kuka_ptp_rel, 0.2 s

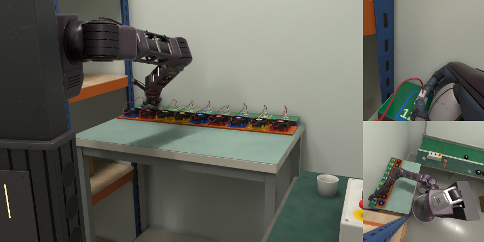R joints 81 29 -114 72 17 -19 128, 667 -71 23, 24 53 -81, 97 -19 16, 2, tips 17 29 90, 15 49 92, 5 38 53, -9 36 47, -18 35 42. Torso joints 620. Base. Camera -884 -584 379, 94 22 -25, 22 -98 -3

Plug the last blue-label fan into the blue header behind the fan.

PTP_REL {A1 0.19, A2 0.02, A3 -0.14, A4 0.01, A5 0.23, A6 0.08, A7 -0.07}
GRIP(0.0)
